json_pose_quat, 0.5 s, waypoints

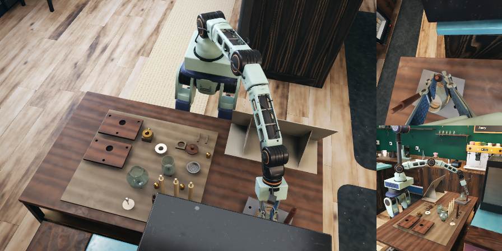R 749 371 932, 42 13 -90, 30 -95 0, 18. Base. Camera 1266 191 2060, -61 -14 -78, -24 97 1
{"arm": {"position": [0.749, 0.371, 0.932], "rotation": [0.034, -0.963, -0.148, -0.223], "gripper": 0.018}, "base": [0.000, 0.000, 0.000]}

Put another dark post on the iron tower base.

{"arm": {"position": [0.749, 0.371, 0.927], "gripper": 0.000}}
